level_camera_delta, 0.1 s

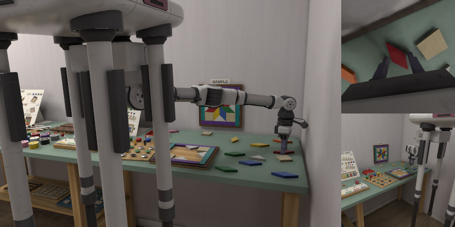R 520 458 1217, -1 100 -1, -49 -1 -87, 50. Base. Camera 479, -1 21 98, 100 4 0

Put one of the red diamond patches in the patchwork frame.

R500500500500500500486 B500500500
